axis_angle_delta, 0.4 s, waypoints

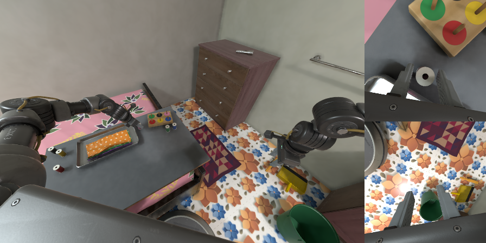R 452 -323 898, 12 -3 -99, 97 -20 12, 40. L 607 424 772, 37 -20 -91, -47 -88 0, 41. Base. Head 12 47. Camera 128 17 1400, 67 15 -73, 21 -98 0

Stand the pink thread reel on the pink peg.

right position: 0.0 0.0 0.0
left position: 0.0 0.0 0.3; gripper: 2.3
base: 0.0 0.0 0.0
